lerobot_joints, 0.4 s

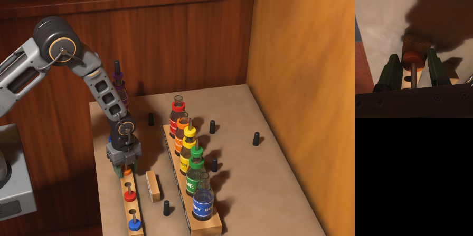R joints -5 49 112 -1 19 86, 463 37 42, 0 0 -100, 99 16 0, 42. Torso joints 554. Base. Camera 185 -1098 1178, 29 72 -63, 93 -37 0
{"j1.pos": -5.3, "j2.pos": 49.1, "j3.pos": 111.7, "j4.pos": -0.5, "j5.pos": 19.3, "j6.pos": 86.4, "grip.pos": 45, "t1.pos": 554.4, "forward.pos": 0.0, "left.pos": 0.0, "turn_left.pos": 0.0}

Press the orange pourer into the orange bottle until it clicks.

{"j1.pos": -5.3, "j2.pos": 49.5, "j3.pos": 111.5, "j4.pos": -0.5, "j5.pos": 19.0, "j6.pos": 86.4, "grip.pos": 2, "t1.pos": 554.3, "forward.pos": 0.0, "left.pos": 0.0, "turn_left.pos": 0.0}
